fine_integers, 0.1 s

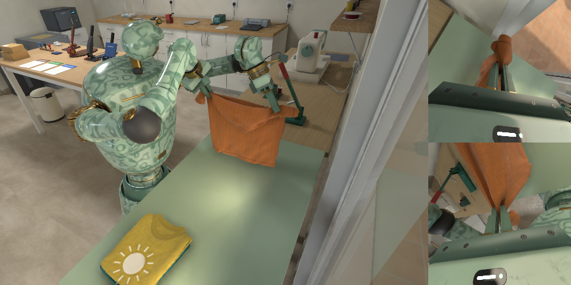R 369 104 1098, 10 52 -85, -25 -81 -53, 6. L 634 104 1097, 54 -3 -84, 28 -93 22, 7. Base. Camera 835 -614 1492, -43 68 -59, 86 51 -4
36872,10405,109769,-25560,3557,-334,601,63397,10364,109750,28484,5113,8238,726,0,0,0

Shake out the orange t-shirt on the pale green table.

36795,12659,112378,-25007,3343,-419,496,63390,12617,112339,27921,5112,8874,667,-1,-2,-1
